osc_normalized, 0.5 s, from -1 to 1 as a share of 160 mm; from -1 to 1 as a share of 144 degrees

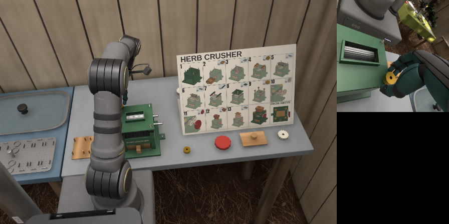R 398 -2 141, 0 0 -100, -77 64 0, 31, tips 13 18 104, 18 61 105, 4 61 105. Base. Camera -371 -164 956, 66 0 -75, -6 -100 -5

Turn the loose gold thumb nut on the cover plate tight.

[0.000, -0.002, -0.005, 0.000, 0.000, -0.030, 0.58, 0.000, 0.038, 0.000, 0.000, -0.046, 0.000, 0.000, -0.054, 0.004, 0.000, 0.000, 0.000]
